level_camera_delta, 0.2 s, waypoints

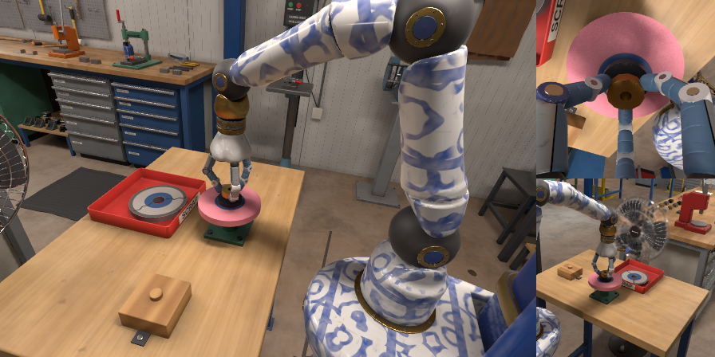R -57 380 561, 0 100 0, 98 0 -21, 36, tips 0 -26 145, 22 13 146, -23 13 146. Base. Camera 503, 4 52 85, 100 -8 0

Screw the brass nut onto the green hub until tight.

R500499500500476500501t500499500i501500500m499501500 B500500500
